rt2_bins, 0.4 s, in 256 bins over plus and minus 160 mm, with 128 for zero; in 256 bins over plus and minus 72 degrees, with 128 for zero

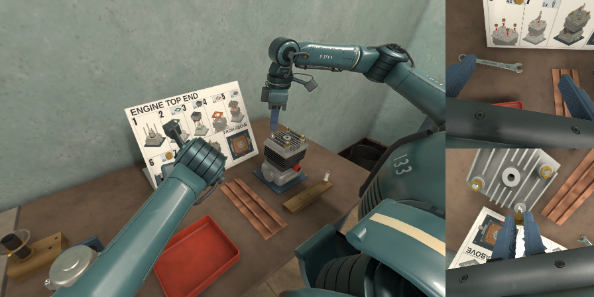R 462 -43 210, 0 0 -100, -72 69 0, 12. L 433 267 183, 69 -13 -71, -18 -98 1, 110. Base. Camera 70 389 525, 69 -43 -58, -54 -84 -2

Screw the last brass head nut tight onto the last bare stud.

0 128 128 118 128 128 128 235 128 128 128 128 128 128 0 128 128 128
